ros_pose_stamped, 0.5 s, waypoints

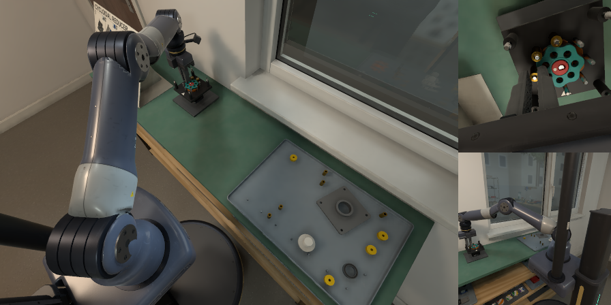R 564 431 104, 0 -1 -100, 2 -100 1, 11. Base. Camera 207 -234 691, 32 40 -86, 70 -71 -7
pose: {position: {x: 0.5644, y: 0.4306, z: 0.1038}, orientation: {x: 1.000, y: 0.008, z: -0.001, w: 0.004}}
gripper: {position: 0.0108}
base: {forward: 0.0000, left: 0.0000, turn_left: 0.000}

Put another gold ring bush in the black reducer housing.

pose: {position: {x: 0.5644, y: 0.4308, z: 0.1038}, orientation: {x: 1.000, y: 0.005, z: -0.001, w: 0.000}}
gripper: {position: 0.0260}
